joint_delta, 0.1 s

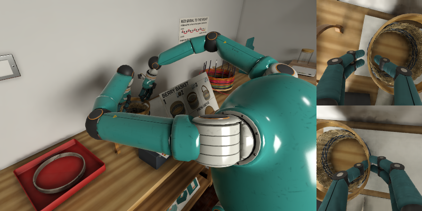R joints 129 37 -119 70 119 -48 128, 658 -47 127, 28 14 -95, 20 -98 -9, 0, tips 0 -8 145, 12 7 146, -12 8 146. L joints 91 46 -52 86 -115 93 -25, 621 135 133, 29 1 -96, 18 -98 4, 20, tips 0 19 146, 12 -18 147, -12 -18 146. Torso joints 425. Base. Camera -58 541 609, 62 -61 -50, -71 -71 0

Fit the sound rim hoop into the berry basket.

R499500501499501500499500t500516492i500489495m500488495 L502489495492495496504501t500500499i500500500m500500500
